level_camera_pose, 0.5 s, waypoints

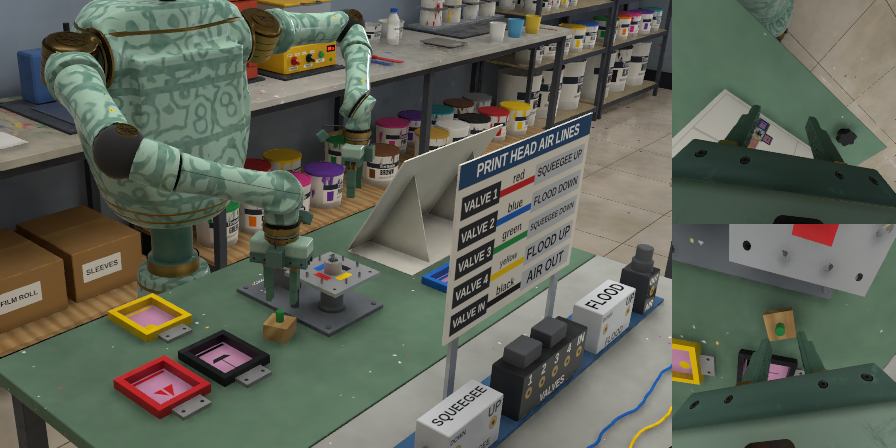R -81 739 1382, 1 100 0, 96 -1 -27, 36. L 67 714 1910, 0 100 -1, 25 1 97, 64. Base. Camera 830, 1 39 92, 100 -3 0
R480685596501600500596499473036 L517678727500600499525501597064 B500500500

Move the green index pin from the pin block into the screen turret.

L540682760500600499466501594064
